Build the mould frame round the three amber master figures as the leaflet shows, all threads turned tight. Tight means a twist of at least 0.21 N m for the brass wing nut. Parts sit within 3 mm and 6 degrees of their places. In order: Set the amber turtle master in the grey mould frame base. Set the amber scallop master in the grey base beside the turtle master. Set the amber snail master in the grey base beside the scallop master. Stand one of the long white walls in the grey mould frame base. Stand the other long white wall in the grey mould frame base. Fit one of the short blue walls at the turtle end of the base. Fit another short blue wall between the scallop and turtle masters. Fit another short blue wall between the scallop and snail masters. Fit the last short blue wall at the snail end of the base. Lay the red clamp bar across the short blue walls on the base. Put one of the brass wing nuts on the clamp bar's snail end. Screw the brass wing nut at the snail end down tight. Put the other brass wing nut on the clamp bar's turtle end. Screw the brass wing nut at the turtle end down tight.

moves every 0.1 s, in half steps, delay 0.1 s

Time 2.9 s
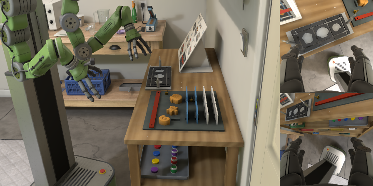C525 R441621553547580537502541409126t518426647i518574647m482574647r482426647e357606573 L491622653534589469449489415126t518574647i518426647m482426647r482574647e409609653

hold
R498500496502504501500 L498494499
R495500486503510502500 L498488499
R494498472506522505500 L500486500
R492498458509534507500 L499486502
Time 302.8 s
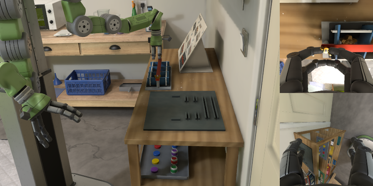C525 R424621462560580498420560499126t518426647i518574647m482574647r482426647e374607530 L514638680500600500488500401009t518511630i518486630m482495630r482506630e453571633

Li500513493
L498498499500498500500t500495497i500507497m500506496r500494496
L500496500501494498500t500501500i500501500m500499500r500501500
L501496498501482498500i500499500m500497500r500503500
L501496496500466500500t500501500i500498500m500496500r500504500
L502496491500444500500t500501499i500497500m500496500r500504500
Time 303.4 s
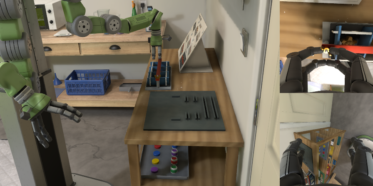C525 R424621462560580498420560499126t518426647i518574647m482574647r482426647e374607530 L515638680500600501494501400012t518514631i518486630m482493630r482507630e453571633

L501498488500422500500t500503499i500497500m500496500r500504500
L503500487500406500500t500509500i500491500m500488500r500512500
L505498486500394500500t500513501i500487500m500483500r500516500
L508498486501386498500t500509501i500490500
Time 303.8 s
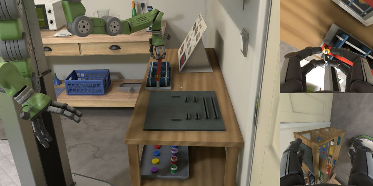C525 R424621462560580498420560499126t518426647i518574647m482574647r482426647e374607530 L516638678500600500547501412020t518517630i518481630m482488630r482513630e453574632

L511498489501384498500i500495500
L513498493500386500500i500501500m500498500r500503500
L514498495500384500500
L514498501500384500500t501500499
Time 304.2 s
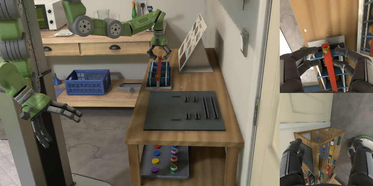C525 R424621462560580498420560499126t518426647i518574647m482574647r482426647e374607530 L518638676500600501598501479038t518526631i518472630m482474630r482526630e455577632

L515498504500386500500
L512498507501386498500
L510498510501384498500
L506496512500384500500
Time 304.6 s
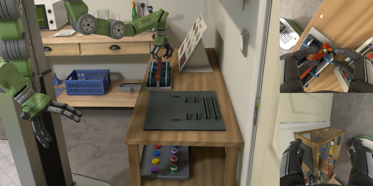C525 R424621462560580498420560499126t518426647i518574647m482574647r482426647e374607530 L522638677499600500579501562036t519526630i518474630m482474630r482526630e459578633

L503496515500386500500
L501498516501384498500
L498498516501384498500
L493498515500386500500
